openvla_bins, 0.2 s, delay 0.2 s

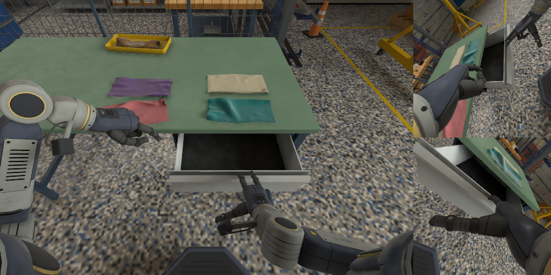R 124 215 578, 0 56 83, 0 -83 56, 72, tips 107 0 79, 30 141 98, 5 33 82, -14 147 95, -26 56 111. L -195 21 503, 5 59 80, -86 43 -26, 0, tips 33 -78 95, 28 -110 121, 6 -40 64, -10 -38 59, -22 -37 54. Base. Head 0 52. Camera 1373, 0 -61 -79

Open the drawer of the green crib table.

128 133 123 126 127 128 179 128 128 128 128 128 128 128 128 128 128 128 128 128 127 128 128 128 128 128 128 128 0 128 128 128 128 128 128 128 128 128 128 128 128 128 128 128 128 128 128 128 128
